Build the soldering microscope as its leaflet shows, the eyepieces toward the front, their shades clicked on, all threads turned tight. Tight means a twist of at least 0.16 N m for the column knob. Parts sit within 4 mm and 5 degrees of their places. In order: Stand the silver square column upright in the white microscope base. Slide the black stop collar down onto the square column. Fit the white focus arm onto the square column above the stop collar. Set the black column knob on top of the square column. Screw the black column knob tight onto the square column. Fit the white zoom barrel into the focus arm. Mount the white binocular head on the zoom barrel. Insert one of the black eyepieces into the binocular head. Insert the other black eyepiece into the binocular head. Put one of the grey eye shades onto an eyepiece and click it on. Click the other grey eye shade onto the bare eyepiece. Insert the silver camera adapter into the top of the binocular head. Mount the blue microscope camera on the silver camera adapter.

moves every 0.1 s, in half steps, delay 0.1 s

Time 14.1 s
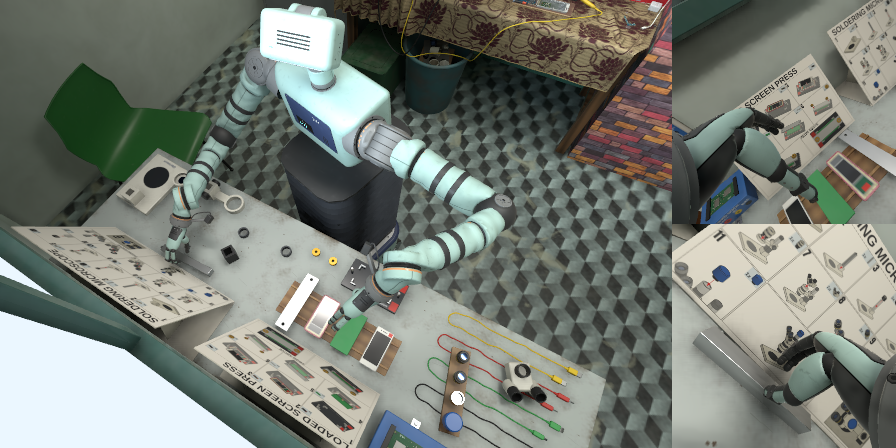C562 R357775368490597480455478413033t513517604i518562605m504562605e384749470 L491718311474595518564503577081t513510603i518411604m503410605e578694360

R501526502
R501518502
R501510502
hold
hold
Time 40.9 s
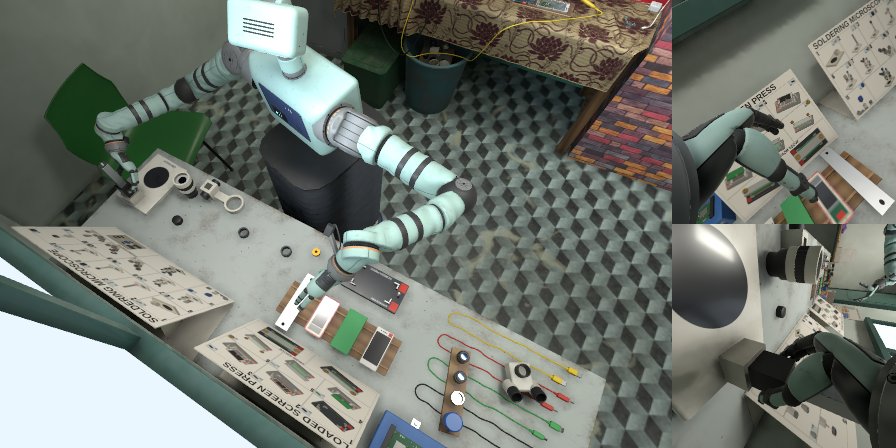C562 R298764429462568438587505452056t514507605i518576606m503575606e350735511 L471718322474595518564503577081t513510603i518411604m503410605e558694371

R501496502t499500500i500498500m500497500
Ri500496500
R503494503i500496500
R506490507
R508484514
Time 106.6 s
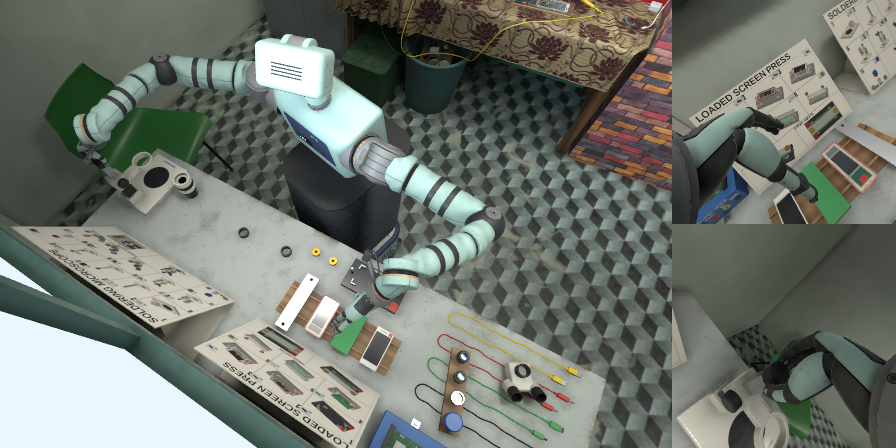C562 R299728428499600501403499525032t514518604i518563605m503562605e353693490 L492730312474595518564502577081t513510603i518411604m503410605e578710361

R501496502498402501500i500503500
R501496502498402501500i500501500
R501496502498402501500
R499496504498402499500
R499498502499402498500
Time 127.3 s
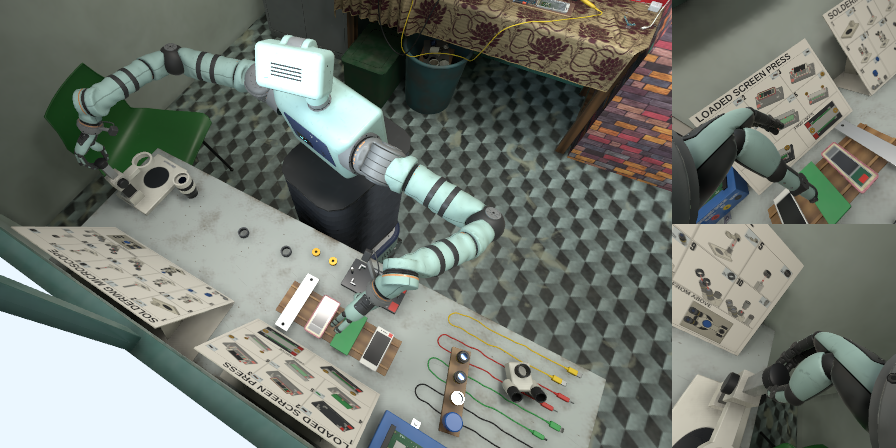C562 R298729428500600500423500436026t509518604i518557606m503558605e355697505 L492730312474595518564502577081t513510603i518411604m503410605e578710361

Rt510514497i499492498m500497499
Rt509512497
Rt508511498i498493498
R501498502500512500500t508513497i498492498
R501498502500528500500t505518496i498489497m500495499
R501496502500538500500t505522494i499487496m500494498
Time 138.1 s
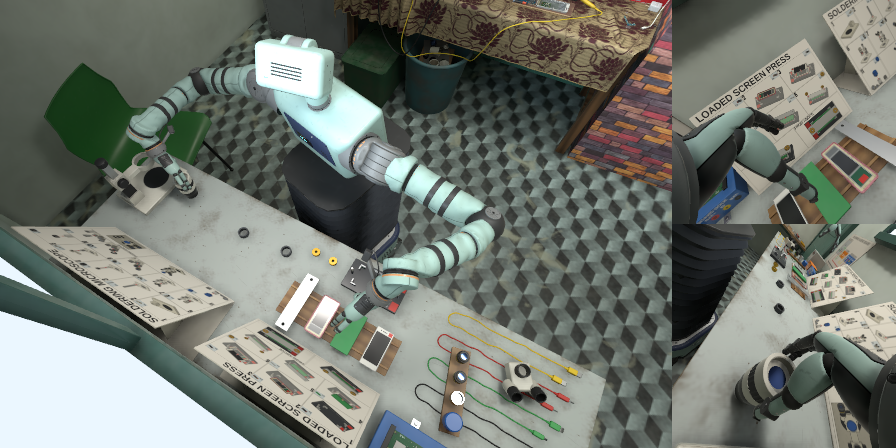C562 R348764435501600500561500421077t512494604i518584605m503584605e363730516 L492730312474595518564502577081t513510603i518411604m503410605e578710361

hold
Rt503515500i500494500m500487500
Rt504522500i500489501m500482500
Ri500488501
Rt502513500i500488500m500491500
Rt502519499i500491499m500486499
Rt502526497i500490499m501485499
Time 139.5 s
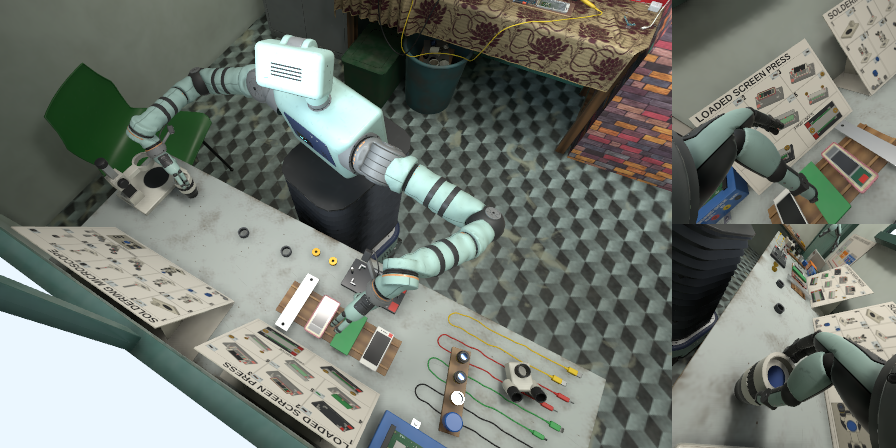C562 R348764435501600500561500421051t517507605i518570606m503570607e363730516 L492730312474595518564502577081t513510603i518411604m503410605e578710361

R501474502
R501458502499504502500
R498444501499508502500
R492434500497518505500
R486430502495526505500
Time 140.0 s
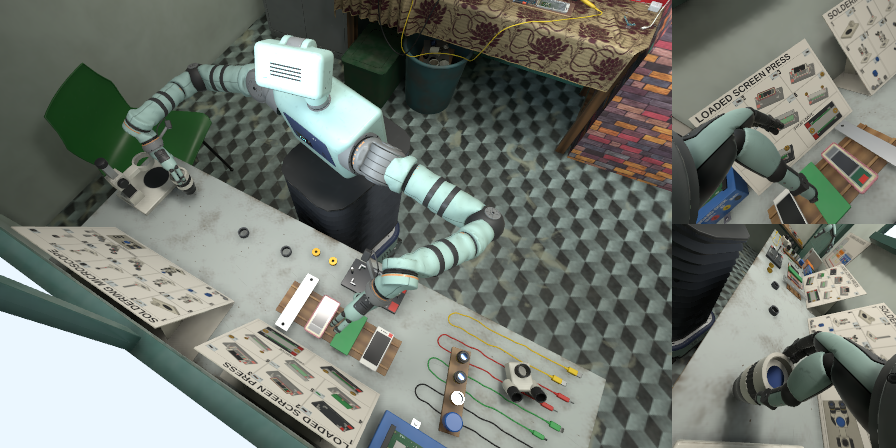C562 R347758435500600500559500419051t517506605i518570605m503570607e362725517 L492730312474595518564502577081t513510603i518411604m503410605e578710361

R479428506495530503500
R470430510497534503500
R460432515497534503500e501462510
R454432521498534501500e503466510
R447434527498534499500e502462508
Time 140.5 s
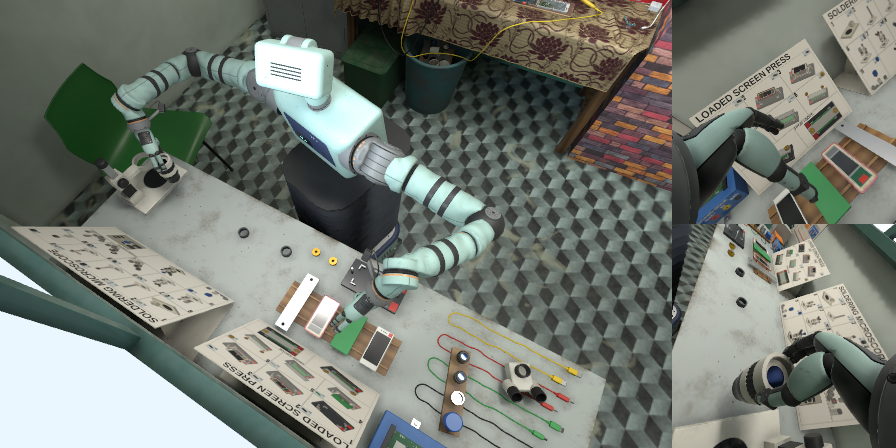C562 R339738437495600497532499405051t517506605i518570605m503570607e362714522 L492730312474595518564502577081t513510603i518411604m503410605e578710361

R440436531499532496500
R433444536501532496500
R432454539501530496500
R436472538501524496500
R443490534501518498500
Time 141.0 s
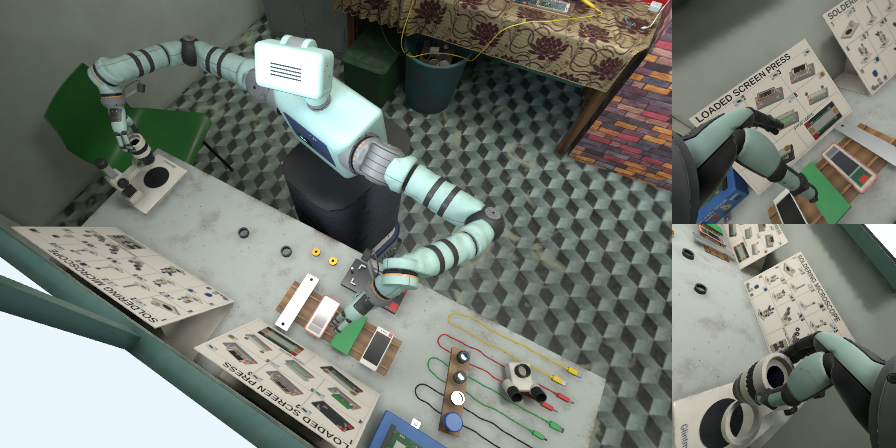C562 R322723445499600498502498400051t517506605i518570605m503570607e362704523 L492730312474595518564502577081t513510603i518411604m503410605e578710361

R463514522502512499500
R484530510
R497528505
R502518501
R504508501
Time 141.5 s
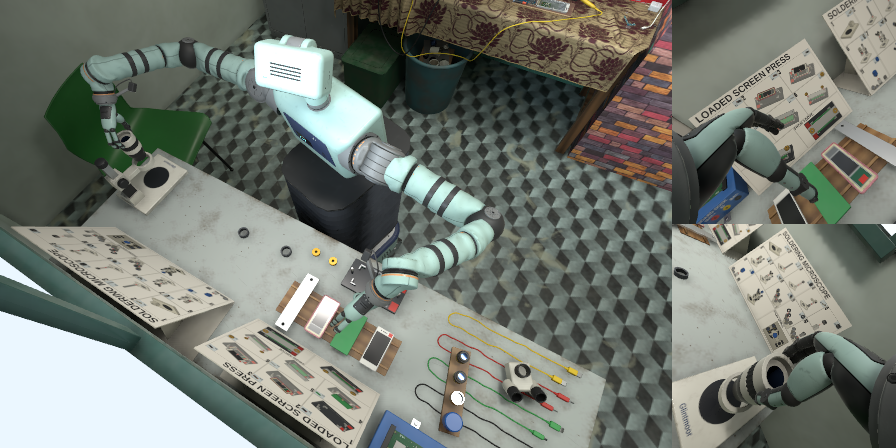C562 R312728450501600499492499400051t517506605i518570605m503570607e362706522 L492730312474595518564502577081t513510603i518411604m503410605e578710361

R502500501
hold
hold
hold
R506498498501500504500
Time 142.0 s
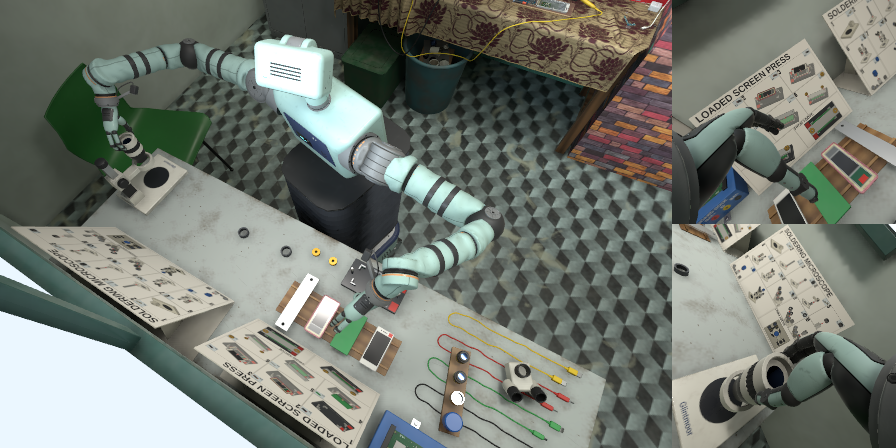C562 R312730451500600499492499400051t517506605i518570605m503570607e362707522 L492730312474595518564502577081t513510603i518411604m503410605e578710361

R506502498502500508500
R504504501
R504506501
R502512501
R502514501
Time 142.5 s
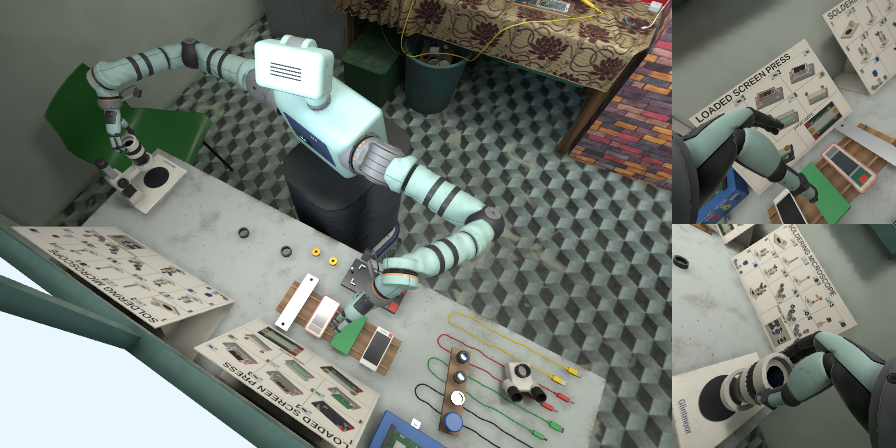C562 R313733450497600500492500400051t517506605i518570605m503570607e363707523 L492730312474595518564502577081t513510603i518411604m503410605e578710361

R502518501
R502520501
R502520501
R504520501
R504516501
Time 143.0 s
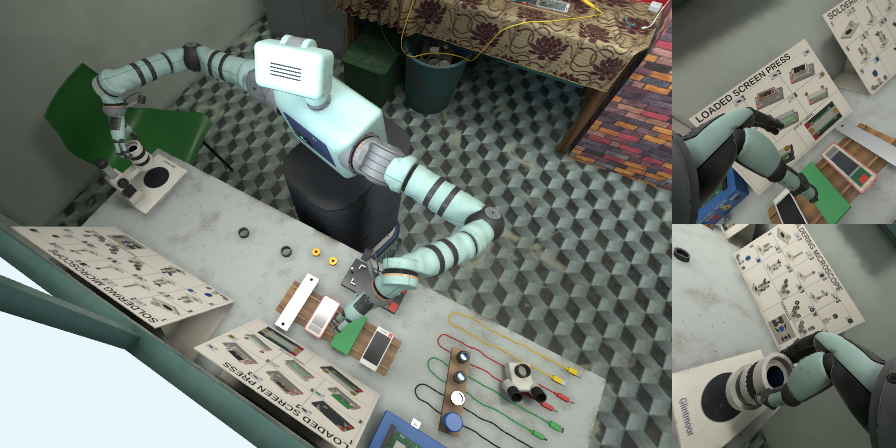C562 R313740450497600500492500400051t517506605i518570605m503570607e363711524 L492730312474595518564502577081t513510603i518411604m503410605e578710361

R502508501
R502504501
R502502501
hold
hold
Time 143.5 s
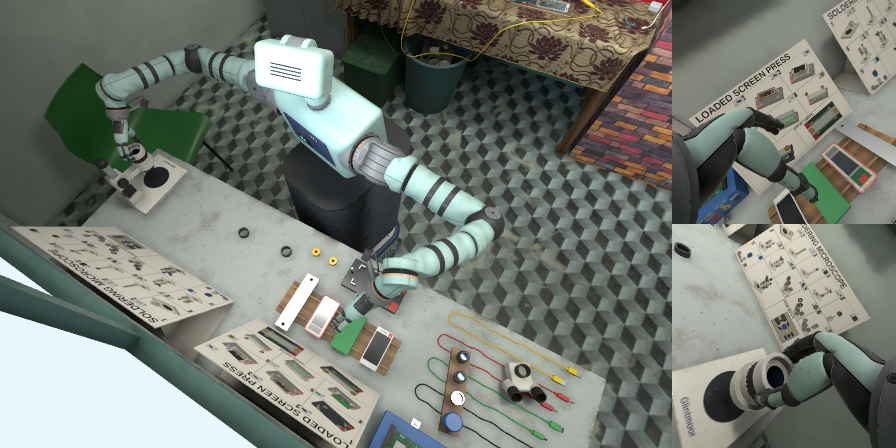C562 R313743450497600500492499400051t517506605i518570605m503570607e363713524 L492730312474595518564502577081t513510603i518411604m503410605e578710361

hold
R502498501t500514499i500491499m500494499
R502496501t500501500i500500501m500500501
Rt500499500i500501500m500501500
R502494501t500499500i500502500m500502500
R502492501t500499500i500502499m500502499
R502490501t500498501i500503500m500503500
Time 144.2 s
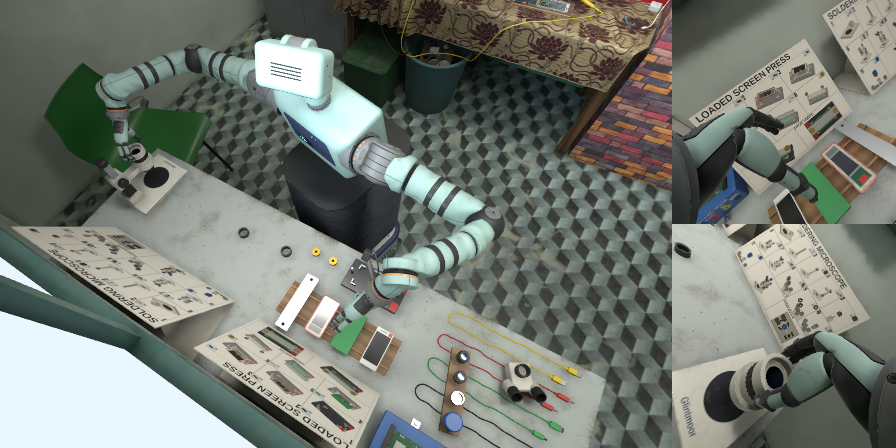C562 R313743450497600500492499400055t517503605i518571606m503571607e363713524 L492730312474595518564502577081t513510603i518411604m503410605e578710361

R502484501t498491500i500510500m500512499
R502476501t497488498i500510500
R502470501t496492498
R504466501t497498499i499503500m501503499
R509464495498496499500t498502500
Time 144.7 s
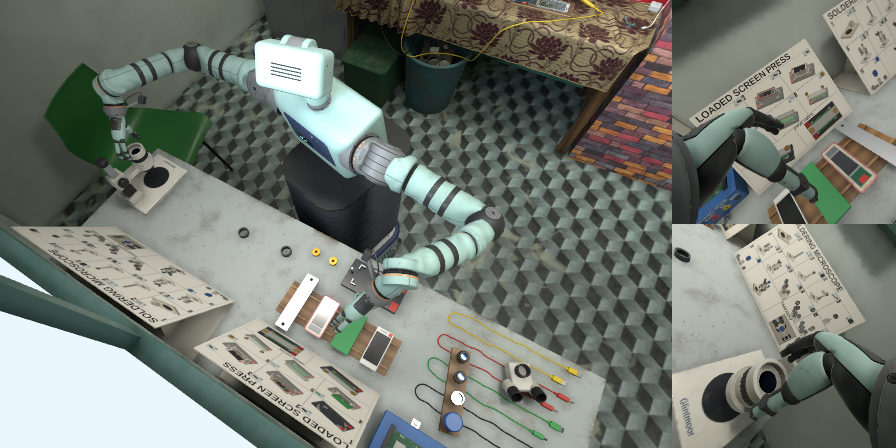C562 R313738450497600500492500400077t515493604i518582605m503583606e363710524 L492730312474595518564502577081t513510603i518411604m503410605e578710361

R515462486495492497500t499503500
R524466467493486496500
R531470446491482496500t500501500
R530472440489484497500
R522470444489490497500
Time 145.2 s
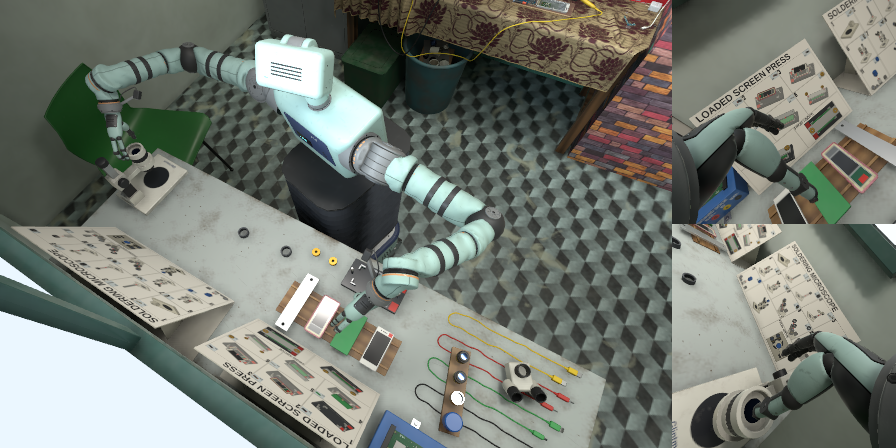C562 R318729442500600495502495400075t513495604i517583606m504583605e360709519 L492730312474595518564502577081t513510603i518411604m503410605e578710361

R514470459491494498500
R508474475494496500500
R506484490496498499500
hold
hold
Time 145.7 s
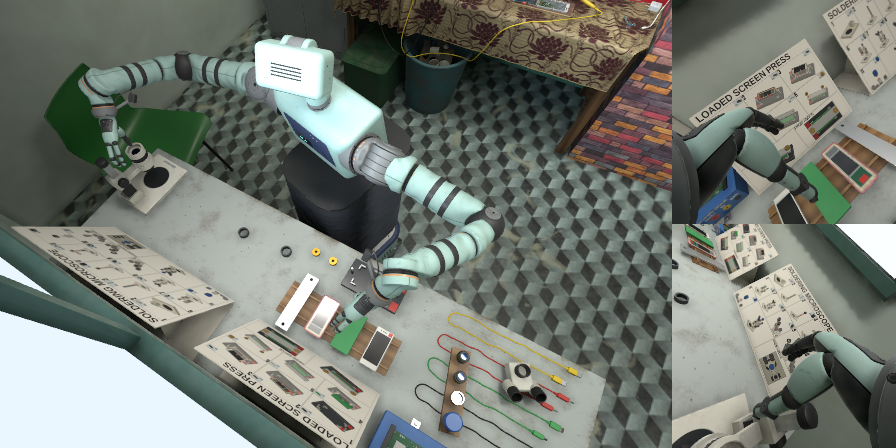C562 R321723432502599488508488401075t513495604i517583606m504583605e357710512 L492730312474595518564502577081t513510603i518411604m503410605e578710361

hold
hold
B500501501
B499506509
B498515524
B496524540
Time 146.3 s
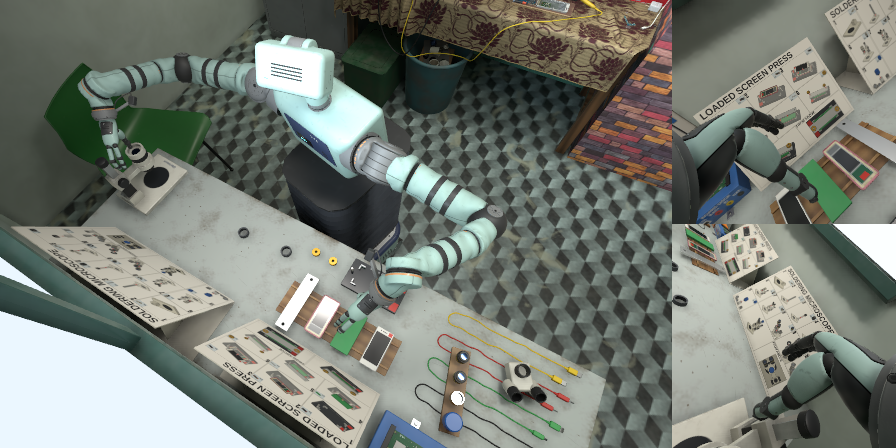C562 R322724428503599488510487401075t513495604i517583606m504583605e358710510 L496730312474595517562502579081t513510603i518411604m503410605e580710361

B495531553
B494536561
B494538564
B494537561
R497498505 B494532554
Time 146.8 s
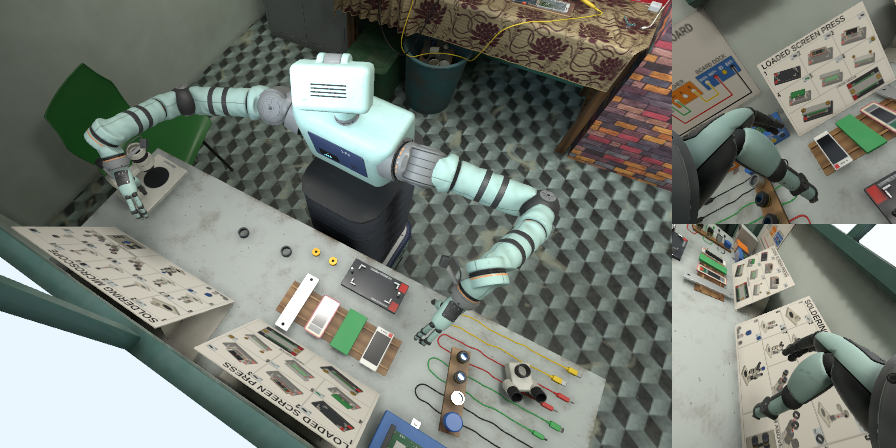C562 R351723382505599489531488406075t513495604i517583606m504583605e365710474 L545731306470595512543502590081t513510603i518411604m503410605e613711373

B496525543
B498516527
B499508512
B501507512
B503515526
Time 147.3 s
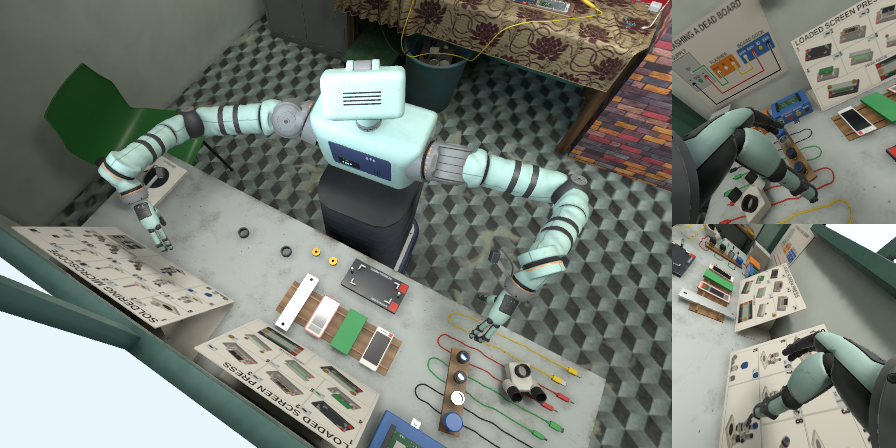C562 R369723361506599489542488410075t513495604i517583606m504583605e374710450 L571730308469595508533502595081t513510603i518411604m503410605e633710384

B503524541
B504532553
B505537561
B505538564
B504536561
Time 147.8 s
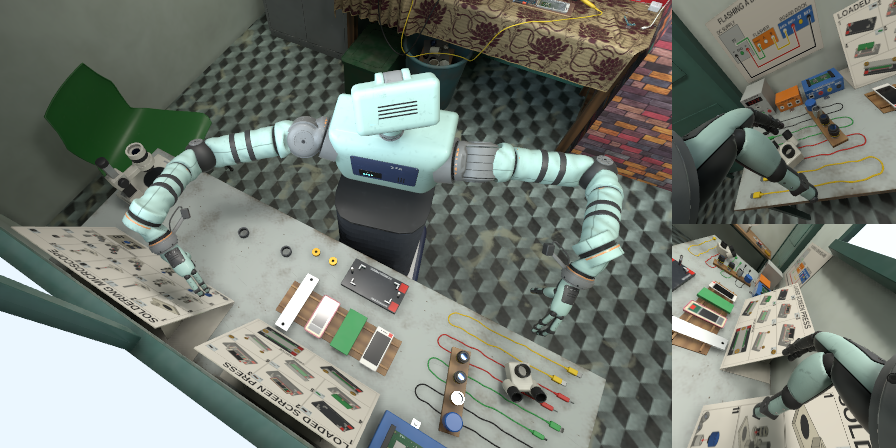C562 R402723326508599491558488420075t513495604i517583606m504583605e388710419 L610731313468595502514502599081t513510603i518411604m503410605e654711398

B503531552
B503524540
B502514524
B502506511
B505507514
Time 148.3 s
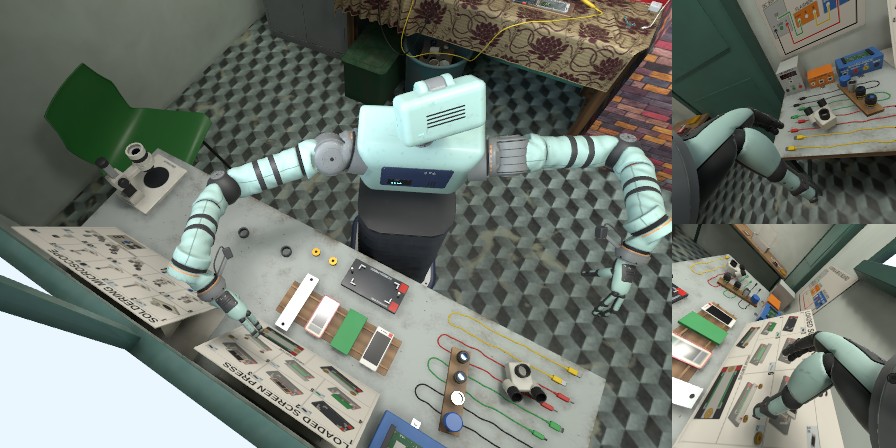C562 R433723305509599492570488430075t513495604i517583606m504583605e407710391 L641731323468595497499502600081t513510603i518411604m503410605e674710416

B511515529
B516523544
B520529555
B522532562
B522533563
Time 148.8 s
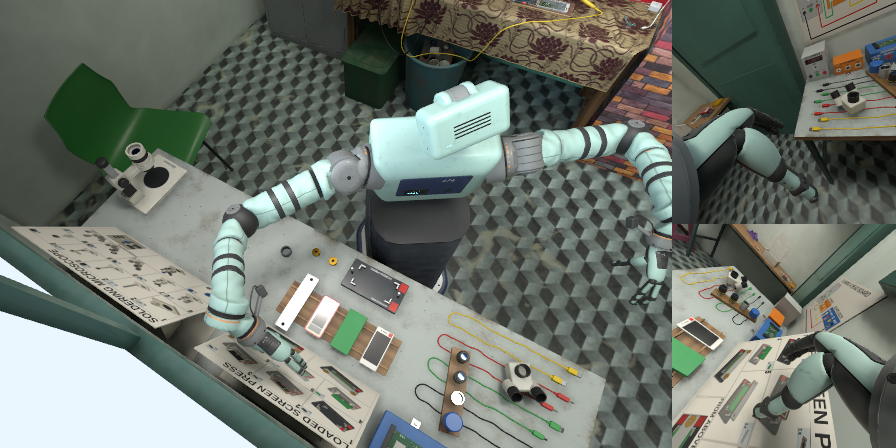C562 R458724284511599494578488439075t513495604i517583606m504583605e424710365 L662730330469595493486502599081t513510603i518411604m503410605e684710426

B521530559
B517525549
B512518536
B507510519
hold
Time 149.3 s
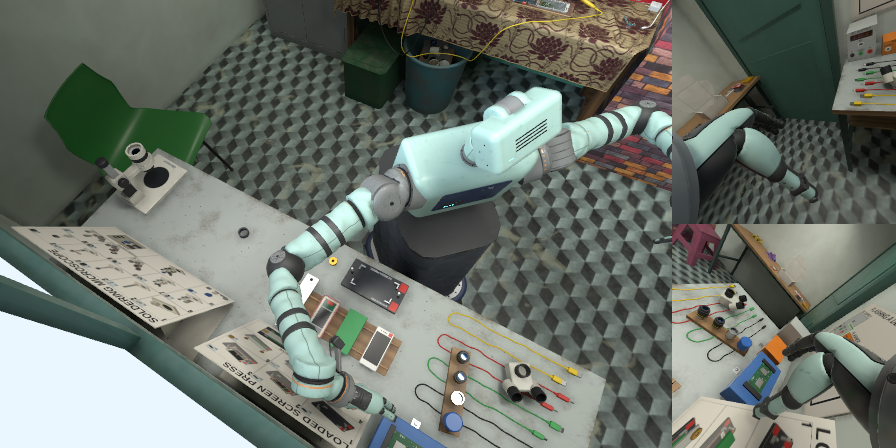C562 R508723260511599496589488457075t513495604i517583606m504583605e454710333 L697731346471595487466502594081t513510603i518411604m503410605e697711445

hold
hold
hold
hold
hold
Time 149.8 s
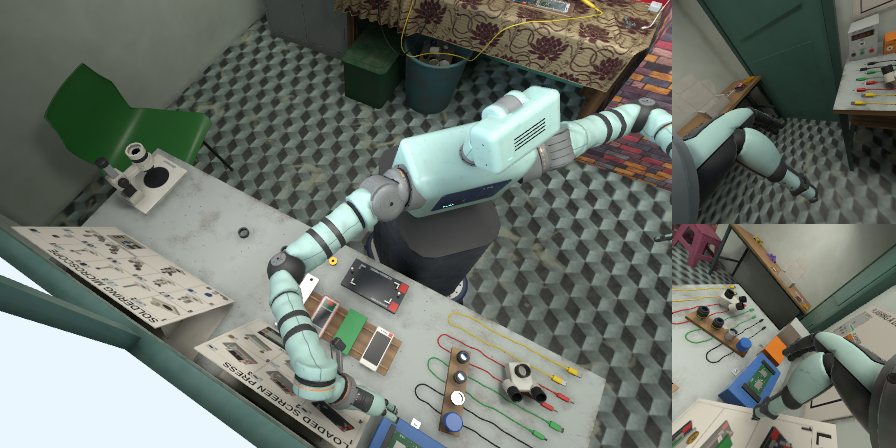C562 R507723259512599496589488457075t513495604i517583606m504583605e456710332 L697730347471595487465502594081t513510603i518411604m503410605e698710445

hold
hold
hold
R503498503500498500500t500502500
R523502510496492499500t500507500i500495500m500494500
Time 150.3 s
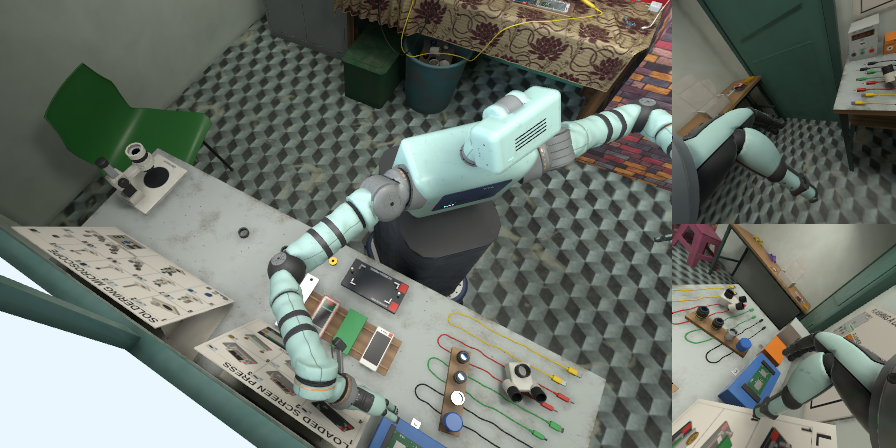C562 R507723260512599496590488457075t513495604i517583606m504583605e456710332 L697730347471595487466502594081t513510603i518411604m503410605e698710445

R546506519493482498500t500512500i500489500m500489500
R564516524491474498500t500506500m500488500
R578524527489470499500t500506500i500497500m500495500
R580526528487466497500t500504500i500497500m500497500
R578526527486466495500t500506500i500499500
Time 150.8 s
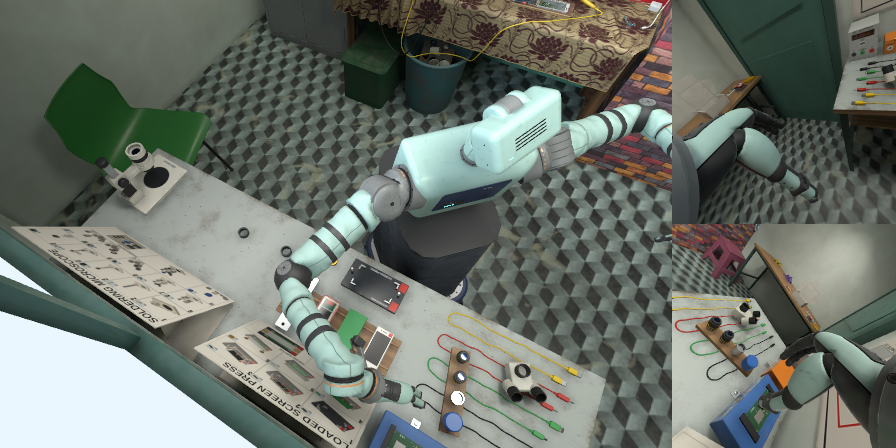C562 R524728265514599490596484479055t513505604i517574606m504572606e459716329 L697730347471595487466502594081t513510603i518411604m503410605e698710445

R575526526487466497500t500514499i500492499m500496499
R573526526487466497500t499500500i500498500m500499500
R571526525489466497500t500497500
R568524521489466497500
R568524521487466497500t500497500
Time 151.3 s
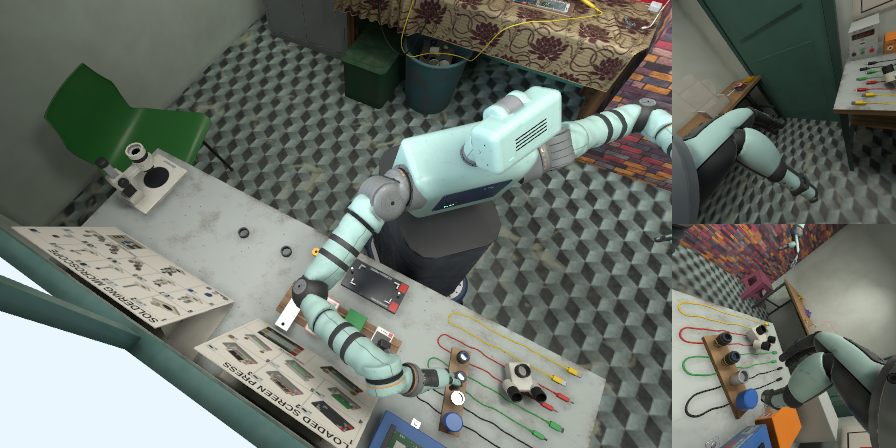C562 R543735270520597485598482510046t513511604i517569606m504570605e468726322 L697730347471595487466502594081t513510603i518411604m503410605e698710445

R567522519486466495500
R565520518488466495500
R563522518489466497500
R563520518487466497500
R563520518487466497500
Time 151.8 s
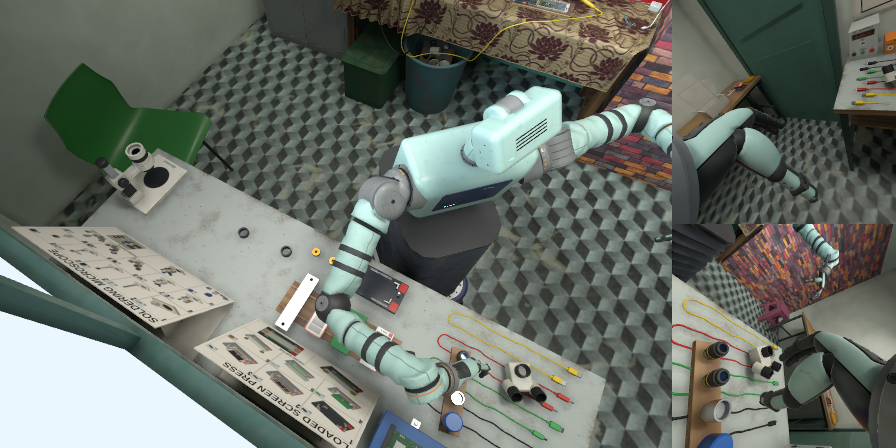C562 R562742275528594481588482544049t513508604i517570606m504571605e482733316 L697730347471595487466502594081t513510603i518411604m503410605e698710445

R562520516487466497500
R562518515487466497500
R559518513487466497500
R559516513489466497500e570510490
R559514513489466497500
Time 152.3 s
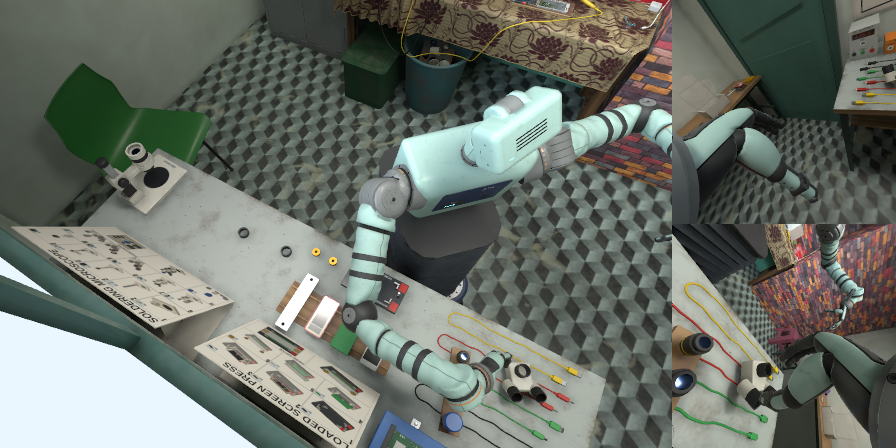C562 R582749279538591481565488575049t513508604i517570606m504571605e499737311 L697730347471595487466502594081t513510603i518411604m503410605e698710445

R559516511487466497500
R559518511487468497500
R558516509487468497500
R552516509489470497500
R543516507491476496500
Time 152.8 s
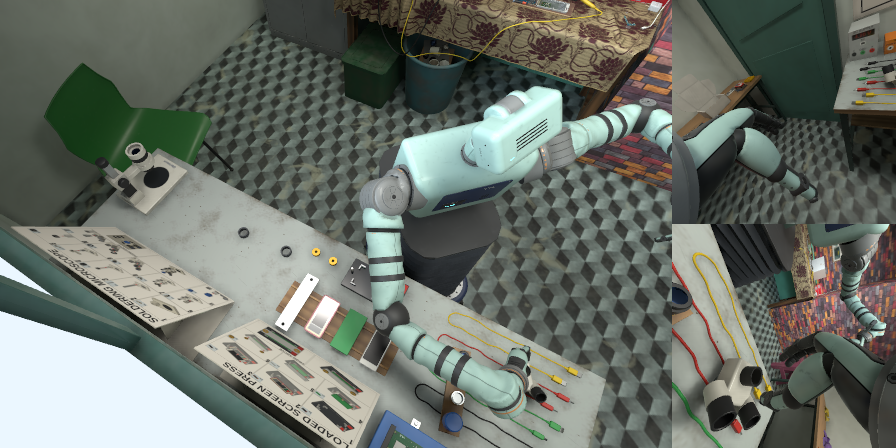C562 R600755282545588485537496593049t513508604i517570606m504571605e518736309 L697730347471595487465502594081t513510603i518411604m503410605e698710445

R528516505493484498500
R513512503496492499500
R505506503
R501500502
hold
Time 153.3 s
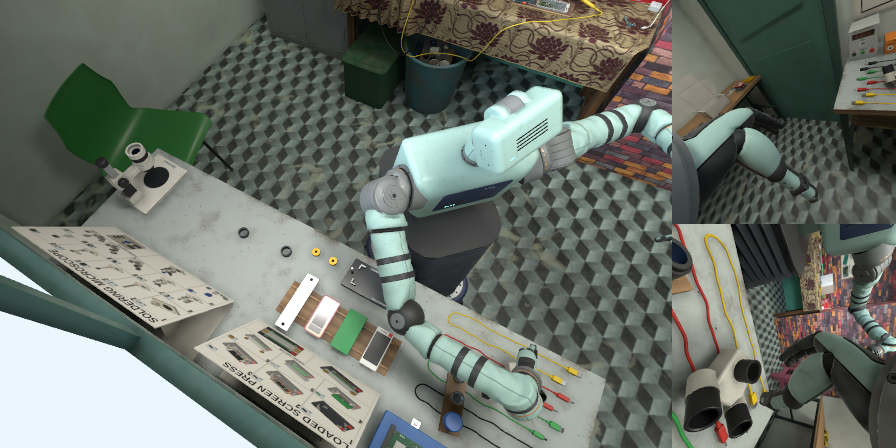C562 R606759282548587487527500596049t513508604i517570606m504571605e527735310 L697730347471595487466502594081t513510603i518411604m503410605e698710445

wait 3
R496496501
R494496500
hold
hold
R499498502
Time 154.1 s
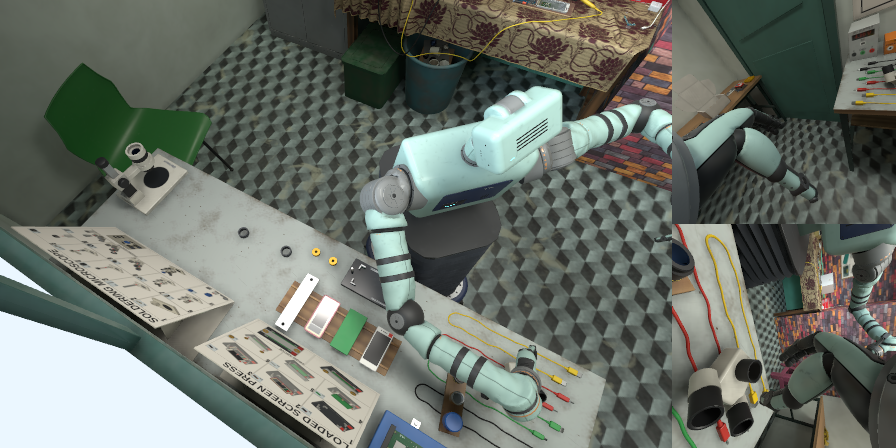C562 R606759282548587487527500596049t513508604i517570606m504571605e527735310 L697730347471595487466502594081t513510603i518411604m503410605e698710445

hold
R499504502500498500500
R497516503
R497526503
R497532505
R497534505
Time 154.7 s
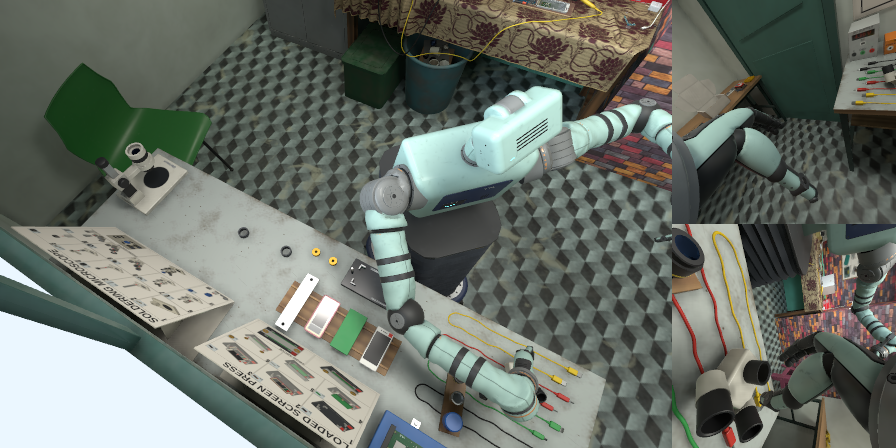C562 R606764282548587487526500596049t513508604i517570606m504571605e528737311 L697730347471595487466502594081t513510603i518411604m503410605e698710445

R497532503
R499524502
R498514501
R496506501
hold
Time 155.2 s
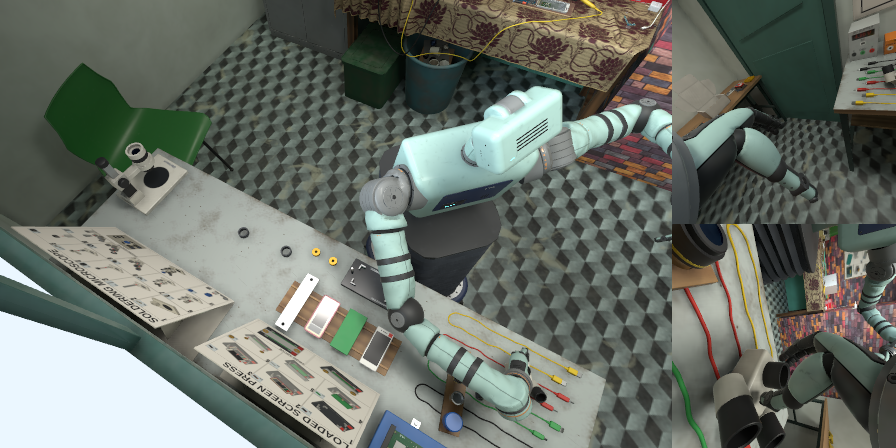C562 R606771282548587487526500597049t513508604i517570606m504571605e528741313 L697730347471595487466502594081t513510603i518411604m503410605e698710445

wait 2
Rt502513501i500488500m500487500
Rt502521500i501486500
Ri501486500m500486500
Ri500488499m500489499
Rt502518497i500485498m500486498
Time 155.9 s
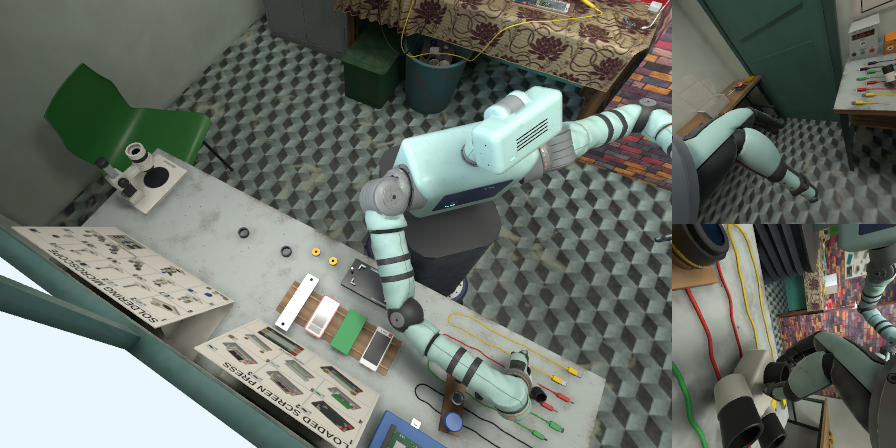C562 R606771283548587487526500597028t514520606i518561606m504561606e528741313 L697730347471595487466502594081t513510603i518411604m503410605e698710445

Rt502527493i499484497m499485497
Rt502532491i499486497
Rm500487496
Rt501532491
Rt500532490m502487496
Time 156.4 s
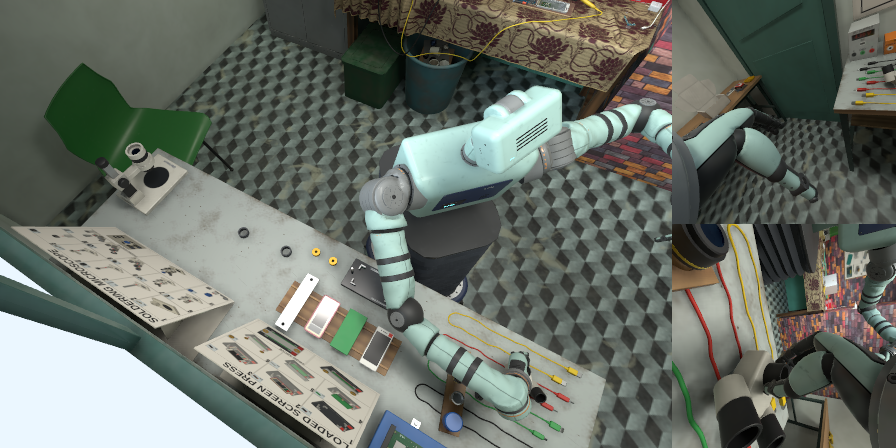C562 R606771283548587487526500597026t514521607i518560607m501558608e528741313 L697730347471595487466502594081t513510603i518411604m503410605e698710445

hold
hold
R499486502
R499470502
R499450502
R497434505498500499500
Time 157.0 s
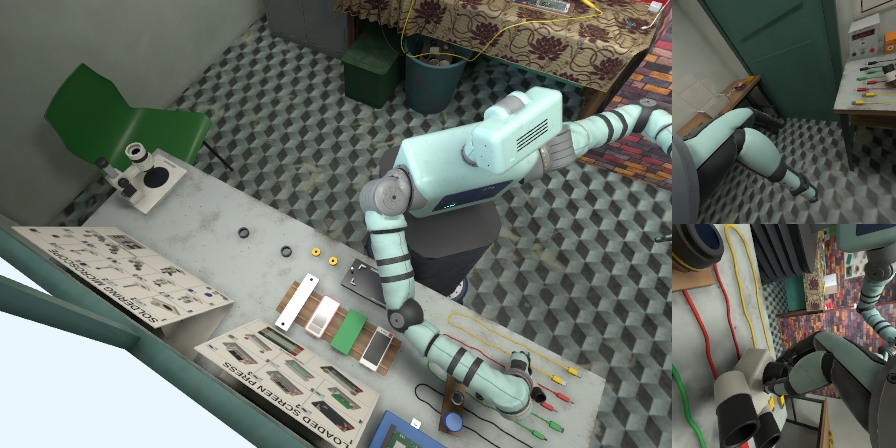C562 R606769282548587487526500597025t514522607i518561607m502559609e528740312 L697730346471595487466502594081t513510603i518411604m503410605e698710445

R498420507497500497500
R500414506
R500416506497500497500
R497426505497500495500
R496440507
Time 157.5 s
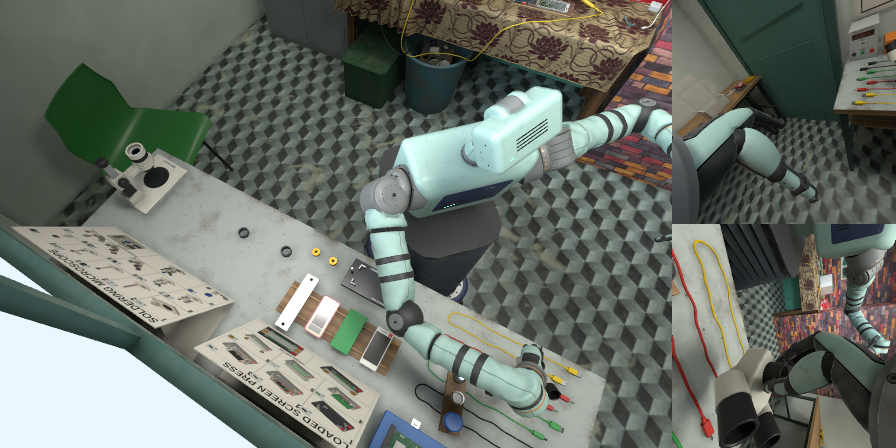C562 R606749283549586485527501596025t515522607i518561607m502559609e526731308 L697730347471595487466502594081t513510603i518411604m503410605e698710445

R494456508498498499500
R495474505498498499500
R497490503499500498500
hold
hold
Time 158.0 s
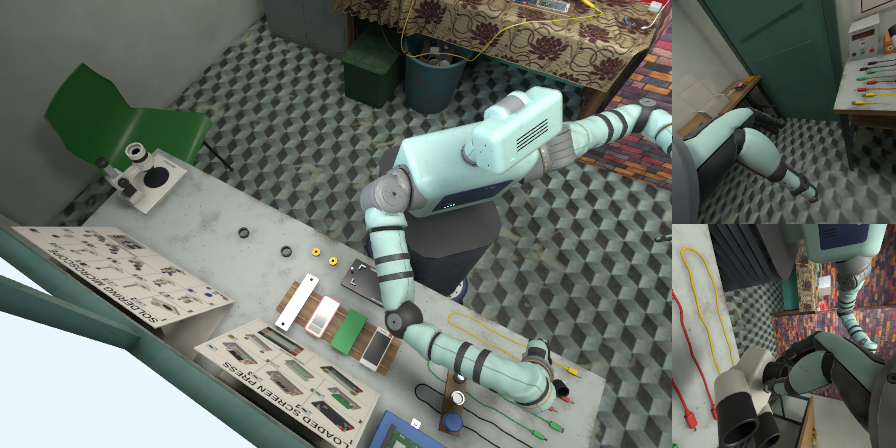C562 R606740284551584484526502597025t515522607i518561607m502559609e525727306 L697730347471595487466502594081t513510603i518411604m503410605e698710445

B500500499
B498498491
R497494503 B495494476
B492490459
B489487447
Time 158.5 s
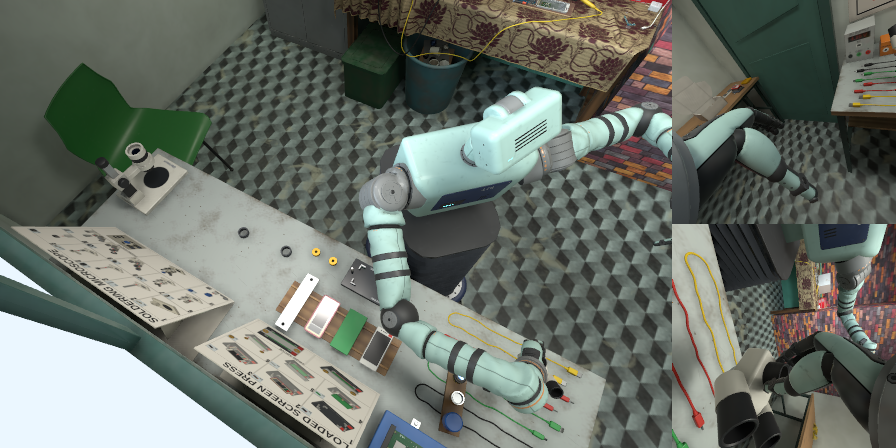C562 R601740284550585483529502596025t515522607i518561607m502559609e520727309 L694731343470595488469502595081t513510603i518411604m503410605e697710441

B487485439
B486485437
B487486440
B489488447
B492491460
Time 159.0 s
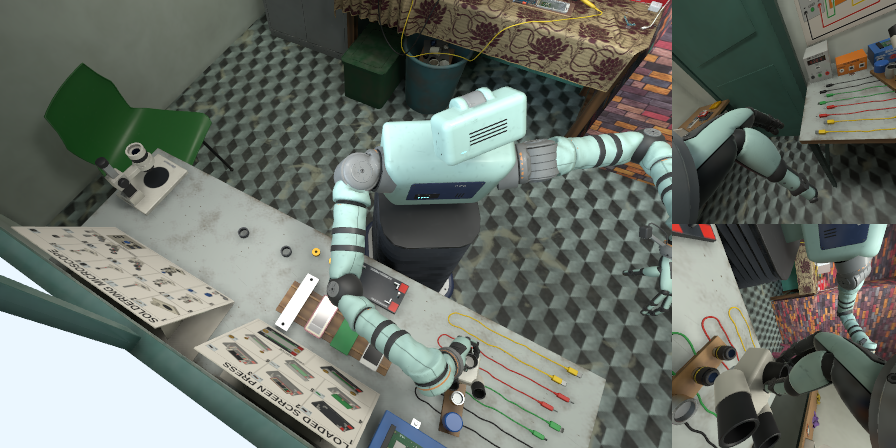C562 R560739285546584472550502587025t515522607i518561607m502559609e488727327 L664730322469595495491502600081t513510603i518411604m503410605e691710417

B495494476
B498497489
B499496486
B499491471
B499486456
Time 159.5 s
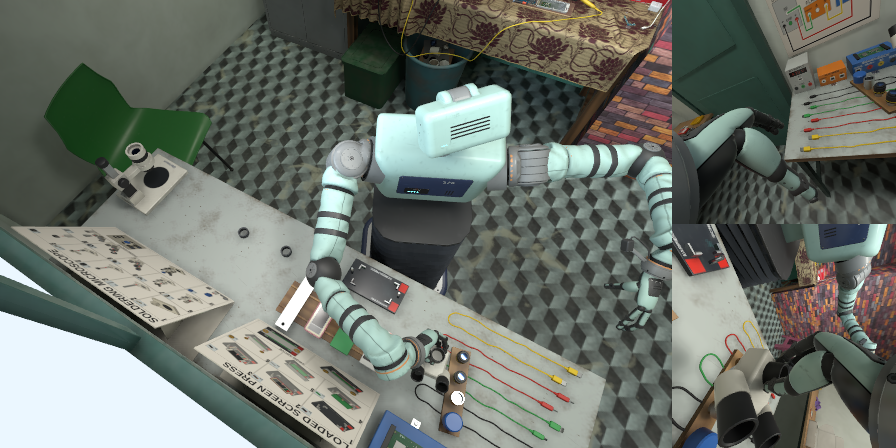C562 R544740288542585467558502581025t515522607i518561607m502559609e475727337 L651731314468595498501502600081t513510603i518411604m503410605e686710406

B498482445
B497480437
B497480436
B498482441
B498485450
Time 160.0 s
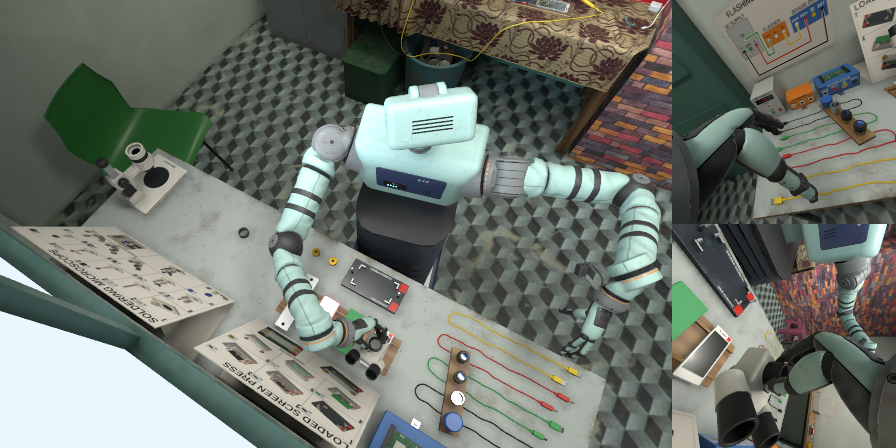C562 R504740296535584459574502567025t515522607i518561607m502559609e448727358 L614730298469595505522502598081t513510603i518411604m503410605e669710381

B498489463
B499494479
B500497489
B501495484
B502490468
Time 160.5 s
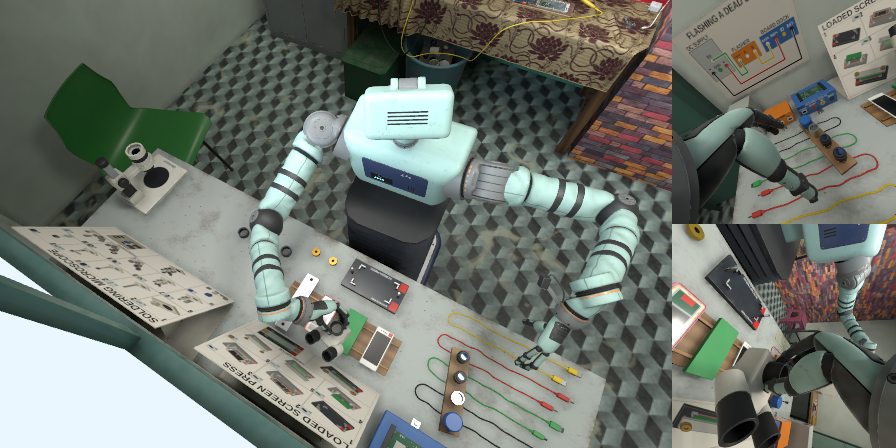C562 R484740304530584455582502557025t515522607i518561607m502559609e436727373 L593730293470595508534502594081t513510603i518411604m503410605e658710368

B502485453
B501482443
B501480437
B502480436
B502482441
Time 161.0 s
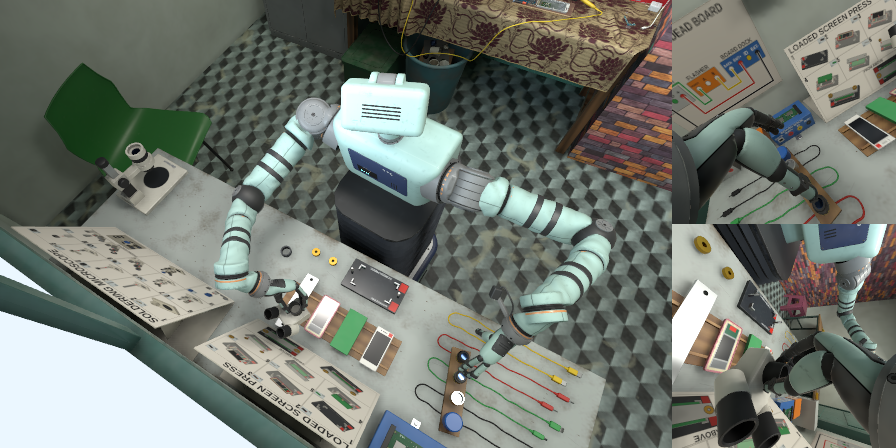C562 R453740319521584451591502541025t515522607i518561607m502559609e419727396 L559730288472595514551502586081t513510603i518411604m503410605e636710350

B501485451
B501489465
B501494481
hold
hold
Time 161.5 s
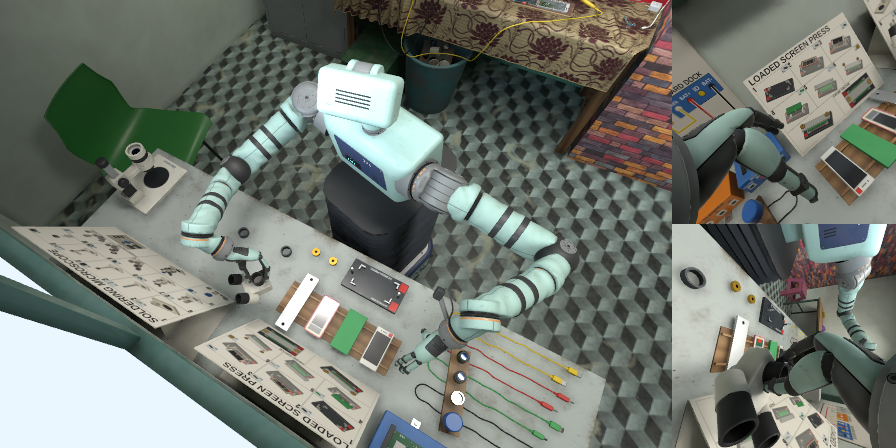C562 R429740337513584448597502526025t515522607i518561607m502559609e409727418 L529730290475595518564502577081t513510603i518411604m503410605e615710338

hold
hold
hold
hold
hold
